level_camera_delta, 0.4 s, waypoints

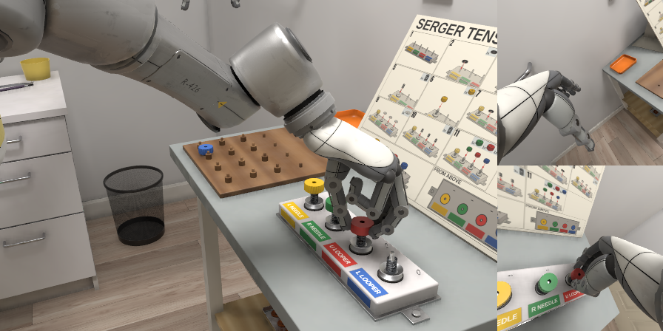R 132 337 558, 0 100 1, 94 0 -34, 20, tips 16 33 134, 26 68 135, 7 69 135, -11 46 60. L -96 135 1250, 0 100 0, -97 0 -24, 104, tips 9 10 133, 25 -112 135, 6 -113 135, -11 -113 131. Base. Camera 1222, -2 41 91, 100 4 0

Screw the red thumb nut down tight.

R500499500500501500506t500497500i500503500m500503500r500499501 L500500500 B500500500
